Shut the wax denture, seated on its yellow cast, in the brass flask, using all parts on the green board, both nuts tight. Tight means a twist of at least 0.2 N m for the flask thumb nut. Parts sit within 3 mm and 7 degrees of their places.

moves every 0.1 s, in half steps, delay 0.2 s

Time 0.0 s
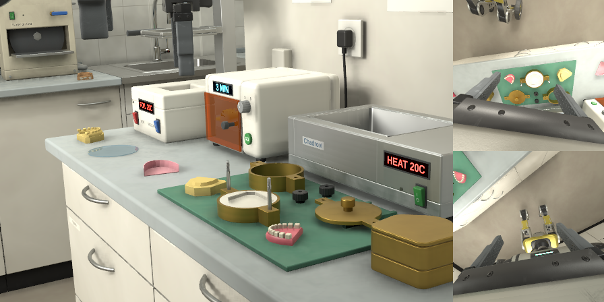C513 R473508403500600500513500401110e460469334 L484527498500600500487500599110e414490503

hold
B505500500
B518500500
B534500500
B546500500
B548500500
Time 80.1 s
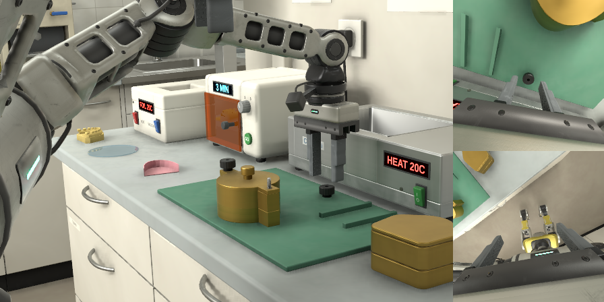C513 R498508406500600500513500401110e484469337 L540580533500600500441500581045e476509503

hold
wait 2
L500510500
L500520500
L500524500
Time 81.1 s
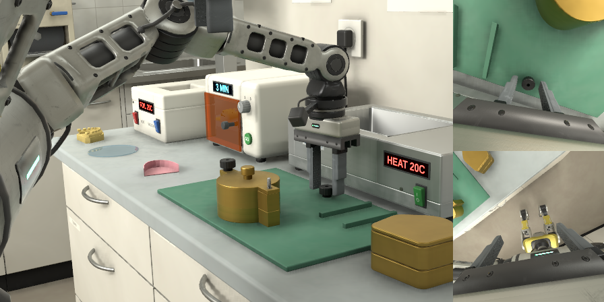C513 R498508406500600500513500401110e484469337 L540586533500600500439500579045e477512503

hold
hold
L500500500500500500469
hold
hold
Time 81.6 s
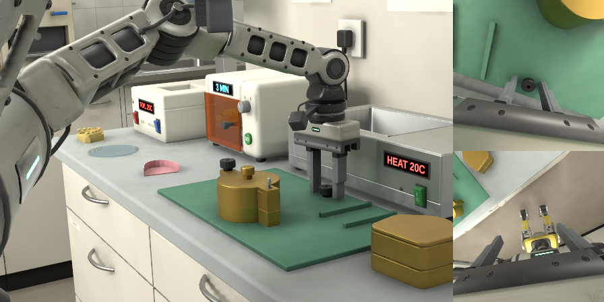C513 R498508406500600500513500401110e484469337 L540587533500600500439500579045e478513503

hold
L500494500500498500500
L500480500500496500500
L492464491500478500500
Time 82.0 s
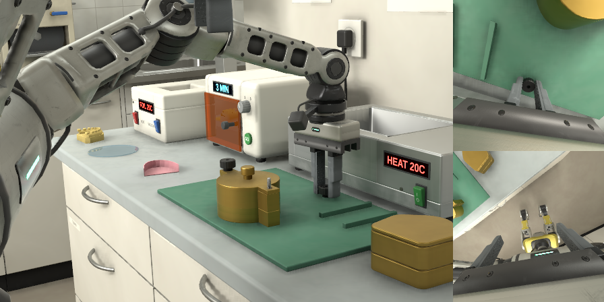C513 R498508406500600500513500401110e484469337 L540587533500600500439500579025e478513503

L481452477500446500500e467462507
L471448465500422500500
L463452455500410500500e445452509
L459456448500406500500e443454506
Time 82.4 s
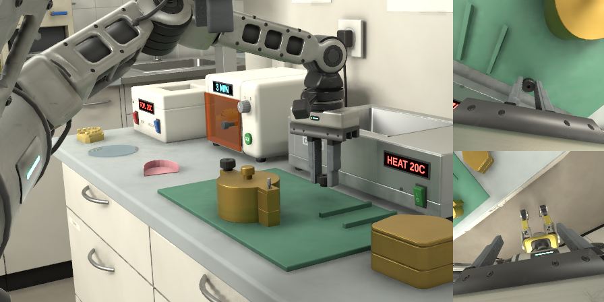C513 R498508406500600500513500401110e484469337 L538579530500600500420500560025e471505504

L457460445498406501500
L454464445498406501500e446460498
L454468442500406500500e446462495
L454472442500406500500e448468497
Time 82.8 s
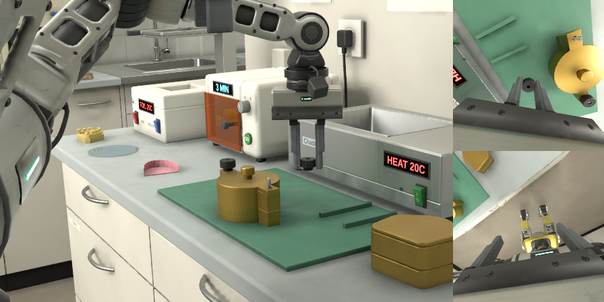C513 R498508406500600500513500401110e484470337 L530571521500600500400500505025e462497505

L454474442498406501500e452470493
L454486445498412501500
L459500451500420500500
L472512463500440500500
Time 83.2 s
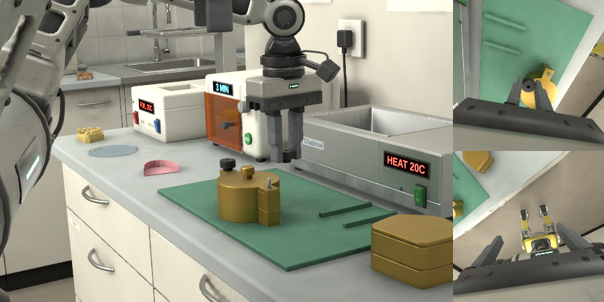C513 R498508406500600500513500401110e484470337 L519564507500600500425500434025e449488503

L487520482498466501500
L497518497
hold
L500502500500500500500
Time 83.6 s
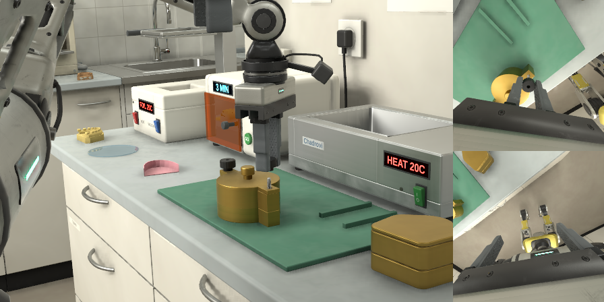C513 R498508406500600500513500401110e484470337 L514566500500600500453500412025e447485500

hold
hold
hold
L500502500
L500506500
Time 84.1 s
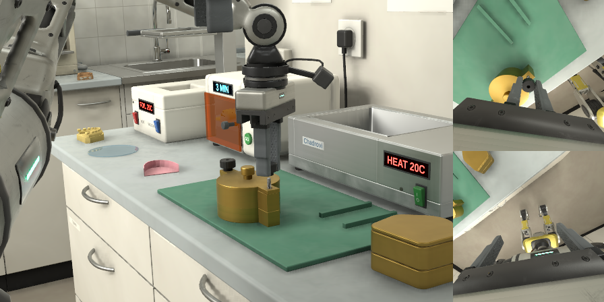C513 R498508406500600500513500401110e484469337 L514568500500600500454500411025e447485501

L500508500
L500506500
L500504500
L500504500
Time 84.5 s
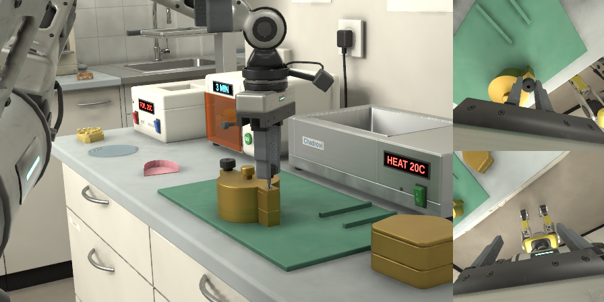C513 R498508406500600500513500401110e484469337 L514569500499600500454500411025e448486501

L500506500
L500506500
L500504500
hold
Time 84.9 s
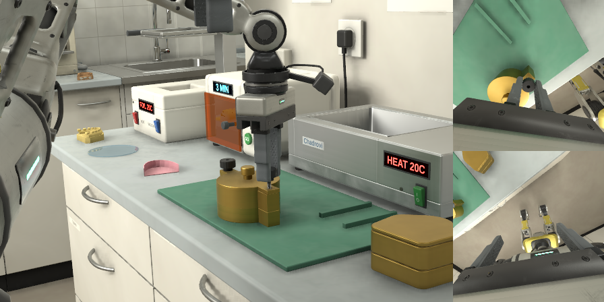C513 R498508406500600500513500401110e484469337 L514570500500600500454500411025e448486501

hold
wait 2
L500506500500492500500
L500512500500486500500
L500510500500484500500
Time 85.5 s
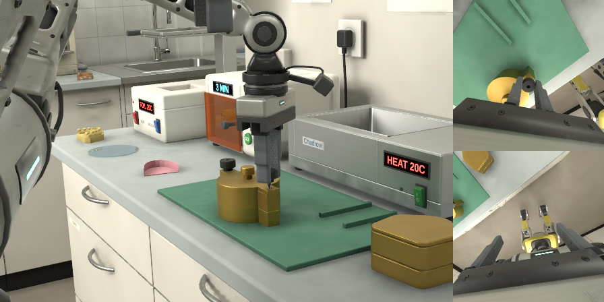C513 R498508406500600500513500401110e484469337 L514570500500600500454500411025e448486501

L500506500500494500500
L500504500500540500500
L500504500500592500500
L500504500500618500500e486534530
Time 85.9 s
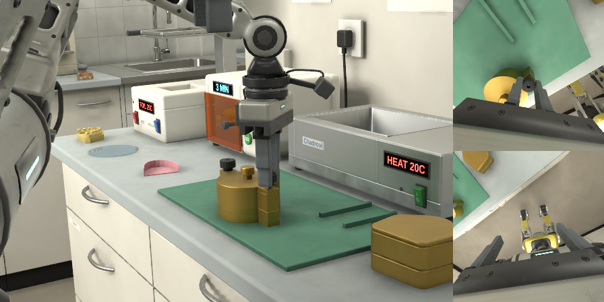C513 R498508406500600500513500401110e484469337 L514572500500600500458500409025e449486501

L500504500500622500500
L500504500500624500500
L500504500499624498500
L500504500500624500500
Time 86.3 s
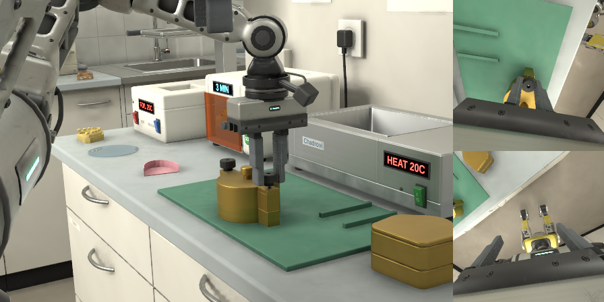C513 R498508406500600500513500401110e484470337 L514572500500600500405500470025e447492506

L500504500500624500500
L500504500500624500500
L500504500500624500500
L500504500498624501500
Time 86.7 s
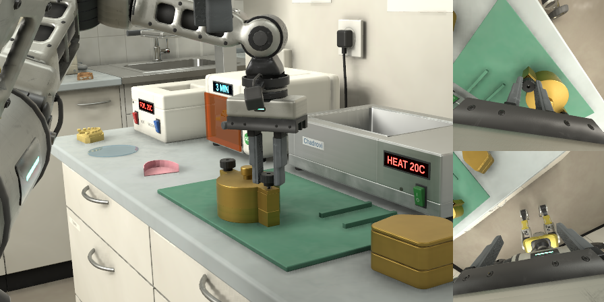C513 R498508406500600500513500401110e484470337 L514572500500600500417500556025e445500511

L500504500500622500500
L500504500500622500500
L500504500500624500500
L500504500500624500500
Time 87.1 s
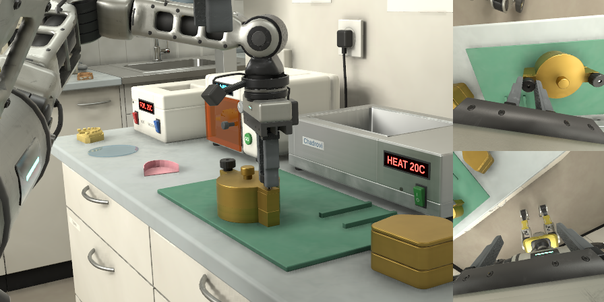C513 R498508406500600500513500401110e484470337 L514572500500600500491500600025e444505514

L500504500500624500500
L500504500500624500500
L500504500500624500500
L500502500500624500500
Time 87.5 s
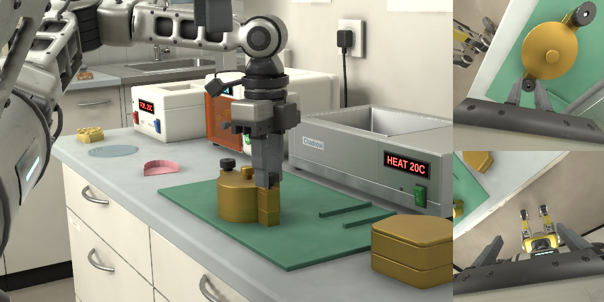C513 R498508406500600500513500401110e484470337 L514572500500600500580500560025e444509516

L500502500500624500500
L500502500500624500500
L500502500500622500500
L500502500500622500500
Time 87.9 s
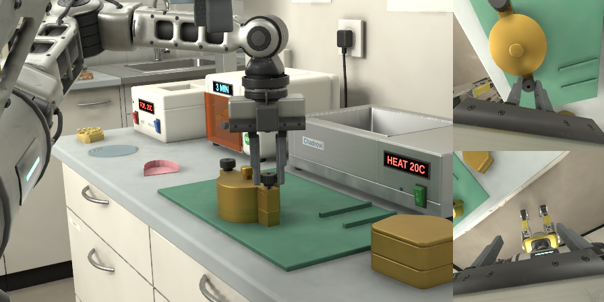C513 R498508406500600500513500401110e484470337 L514572500500600500599500485025e444511516

L500502500500622500500
L500502500500622500500
L500502500500614500500
L500502500500572500500
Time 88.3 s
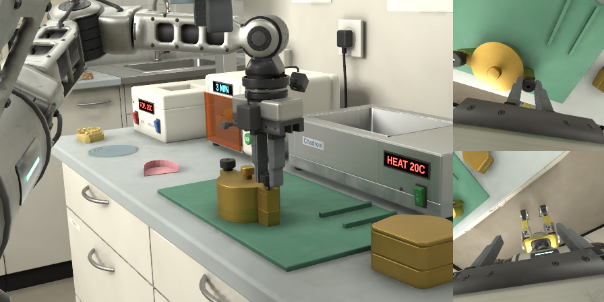C513 R498508406500600500513500401110e484470337 L514572500500600500550500413025e444513517

hold
L500502500500504500500
hold
L500502500500492500510
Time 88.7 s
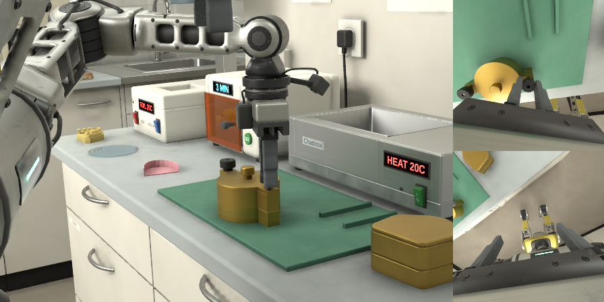C513 R498508406500600500513500401110e484470337 L514572500500600500509500400025e444513517

L500502500500450500508
L500502500500404500500
L500498500502382499500e500500500
L500498500502380499500
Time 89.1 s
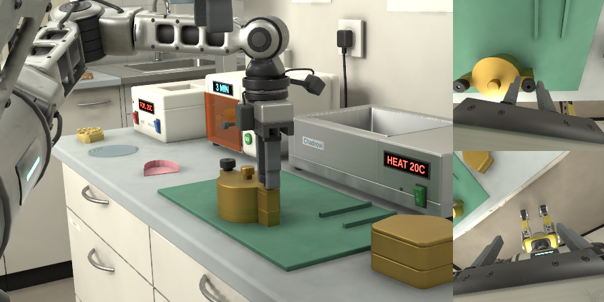C513 R498508406500600500513500401110e484470337 L514572500500600500543500410033e444513517

L500500500500378500500
L500500500500378500500
L500500500500378500500
L500500500500378500500
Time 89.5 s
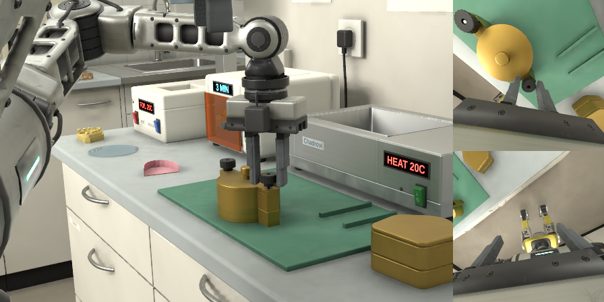C513 R498508406500600500513500401110e484470337 L514572500500600500594500467033e444512517

L500500500500378500500
L500500500500378500500
L500500500500380500500
L500500500500380500500
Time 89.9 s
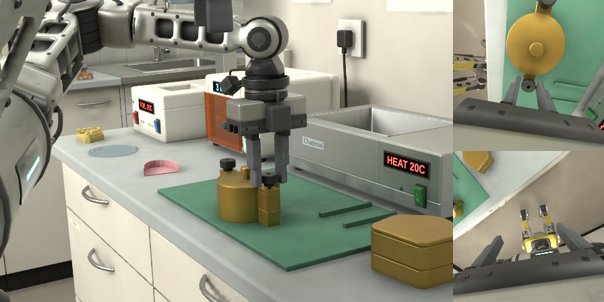C513 R498508406500600500513500401110e484470337 L514572500500600500585500553033e444510516

L500498500500378500500
L500500500500378500500
L500500500500378500500
L500500500500378500500
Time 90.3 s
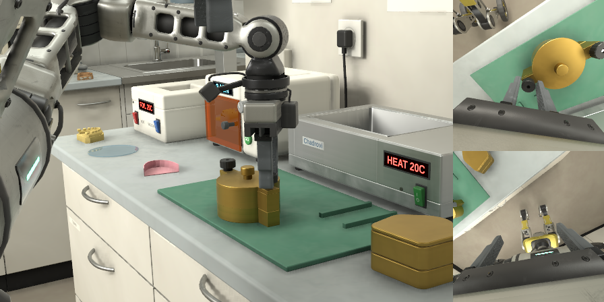C513 R498508406500600500513500401110e484470337 L514572500500600500512500599033e444506514

L500500500500378500500
L500500500500380500500
L500500500500380500500
L500500500500378500500
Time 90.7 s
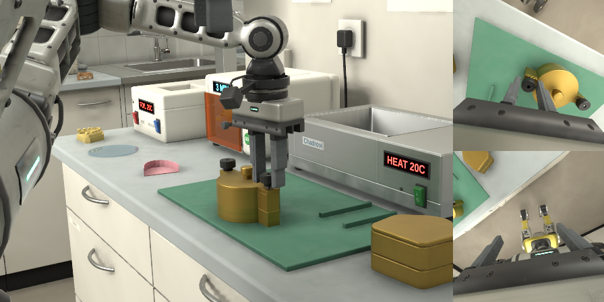C513 R498508406500600500513500401110e484470337 L514572500500600500430500571033e445501512

L500498500500378500500
L500500500500378500500
L500500500502378499500
L500500500502378499500
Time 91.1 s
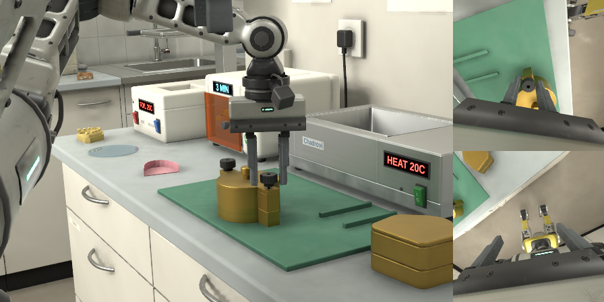C513 R498508406500600500513500401110e484470337 L514572500500600500401500490033e446496509

L500498500500380500500
L502500499500388500500
L500500500500428500500
hold
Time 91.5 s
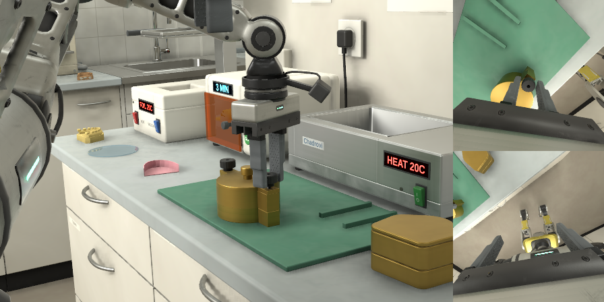C513 R498508406500600500513500401110e484470337 L514572500500600500445500416033e447489504

L500500500500496500500
hold
hold
L500500500500550500481e495512512
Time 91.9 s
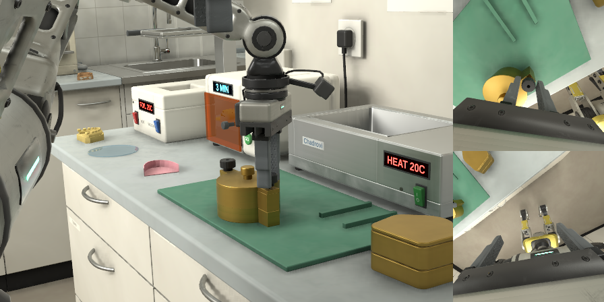C513 R498508406500600500513500401110e484470337 L514572500500600500465500406033e448486501

L500500500500600500500
L500502500500620500500
L500502500500622500500
L500502500500622500500
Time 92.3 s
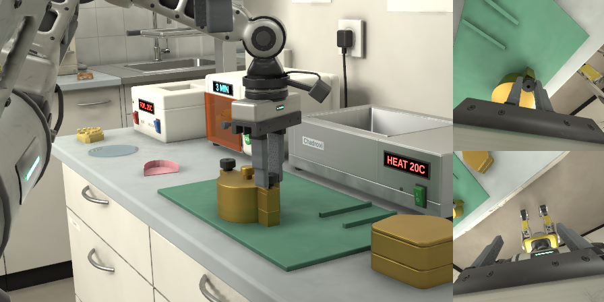C513 R498508406500600500513500401110e484470337 L514572500500600500427500432025e447489504

L500502500498622501500
L500502500498622501500e494528518
L500502500500622500500
L500502500500622500500
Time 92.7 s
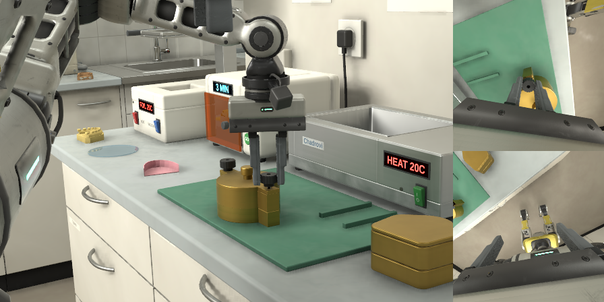C513 R498508406500600500513500401110e484470337 L514572500500600500401500515025e445497510

L500502500500622500500
L500502500500620500500
L500502500500620500500
L500502500500622500500
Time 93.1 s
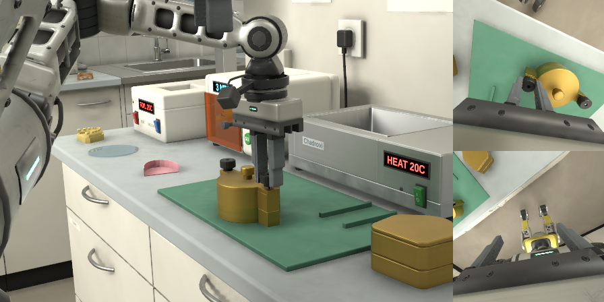C513 R498508406500600500513500401110e484470337 L514572500500600500450500587025e444503513

L500502500500622500500
L500502500500622500500
L500502500501622502500
L500502500500622500500
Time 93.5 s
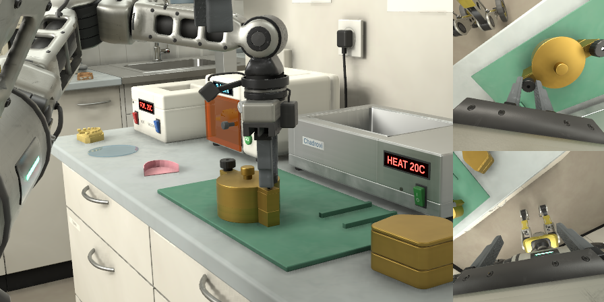C513 R498508406500600500513500401110e484470337 L514572500500600500547500588025e444508515

L500502500500622500500
L500502500500622500500
L500502500500622500500
L500502500500620500500
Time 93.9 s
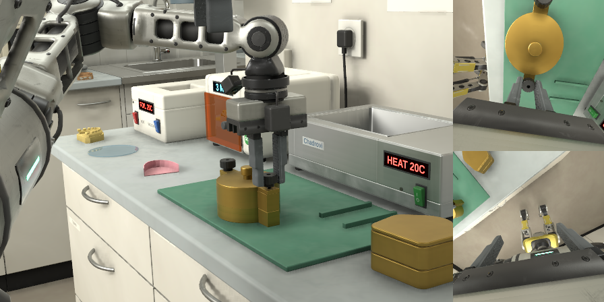C513 R498508406500600500513500401110e484470337 L514572500500600500596500529025e444510516

L500502500500620500500
L500502500500622500500
L500502500500622500500
L500502500500622500500
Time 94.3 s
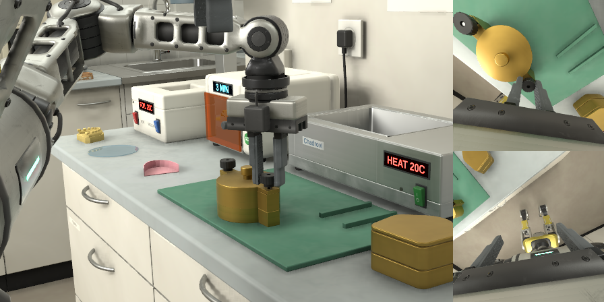C513 R498508406500600500513500401110e484470337 L514572500500600500583500444025e444512517

L500502500500614500500
L500502500500572500500
L500502500500528500500
hold
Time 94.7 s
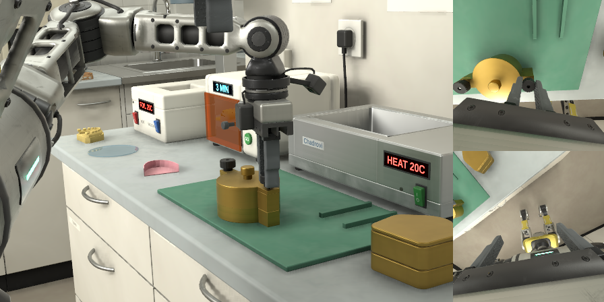C513 R498508406500600500513500401110e484470337 L514572500500600500511500401025e444513517

hold
L500502500500448500510
L500502500500398500507e500500500
L500500500500380500500
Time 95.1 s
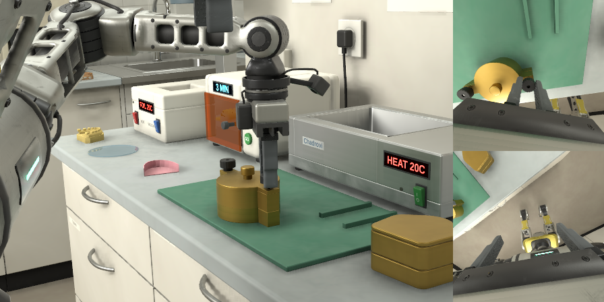C513 R498508406500600500513500401110e484470337 L514572500500600500522500403035e444513517

L500500500500380500500
L500498500502378499500
L500498500500378500500
L500500500500378500500
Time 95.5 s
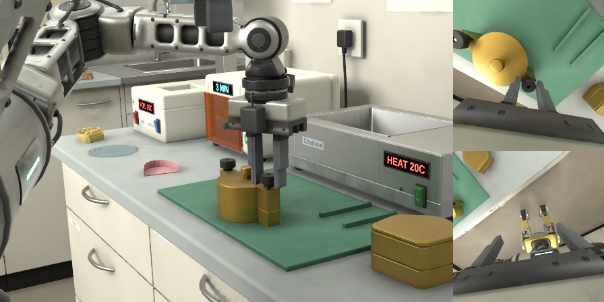C513 R498508406500600500513500401110e484470337 L514572500500600500590500456032e444512517

L500500500500378500500
L500500500500378500500
L502500499500378500500e503494497
L500500500500380500500
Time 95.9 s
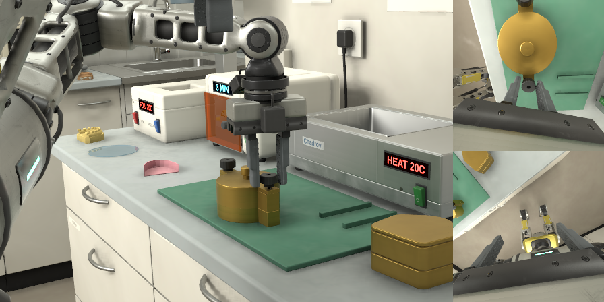C513 R498508406500600500513500401110e484470337 L514572500500600500595500533032e444510516

L498500501500380500500
L500500500500378500500
L502500499500378500500
L500500500500378500500
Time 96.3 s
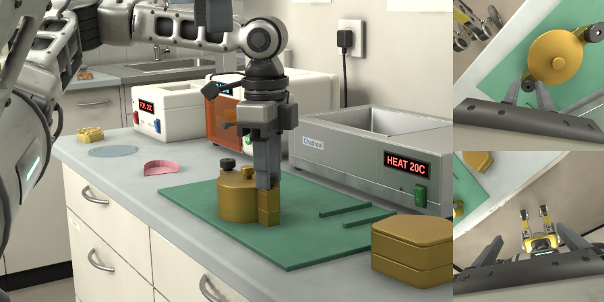C513 R498508406500600500513500401110e484470337 L514572500500600500534500594032e444508515

L500500500500378500500
L500500500500378500500
L500500500500378500500
L500498500499378498500
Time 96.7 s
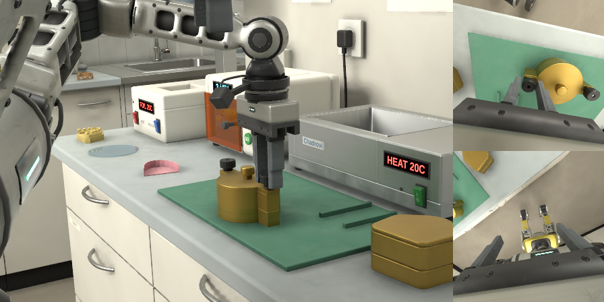C513 R498508406500600500513500401110e484470337 L514572500500600500447500585032e444504514

L500500500500380500500
L500500500500380500500
L500500500500378500500e506464476
L500500500500378500500
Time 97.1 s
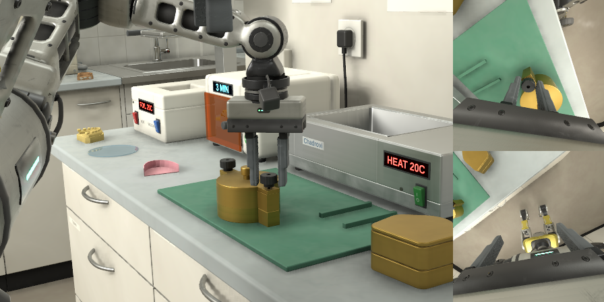C513 R498508406500600500513500401110e484470337 L514572500500600500401500512032e445499511

L500500500500378500500
L500500500500378500500
L500500500500388500500
L500498500500430500500
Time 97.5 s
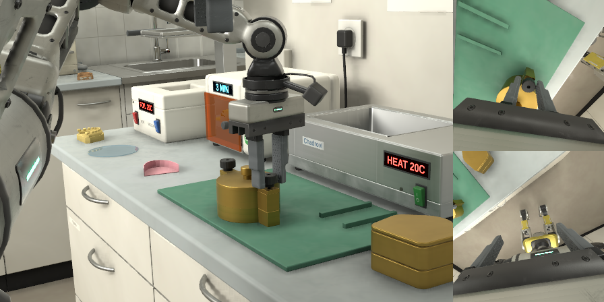C513 R498508406500600500513500401110e484470337 L514572500500600500429500430032e447492506

L500498500500474500500
L500500500
hold
L500500500500508500481
